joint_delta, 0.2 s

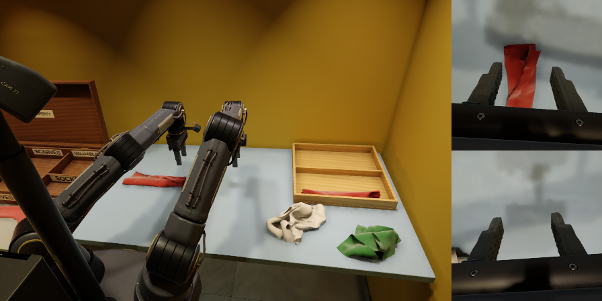R joints 4 42 4 64 -23 74 -85, 589 -279 938, 0 0 -100, 100 0 0, 56. L joints -49 77 -70 46 -133 -87 97, 589 -44 932, 0 0 -100, -100 0 0, 56. Torso joints 465. Base. Camera -356 -451 1634, 81 18 -56, 17 -98 -7

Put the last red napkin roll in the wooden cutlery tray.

R501500500500500500499500 L500500500499500500501500 B500514500
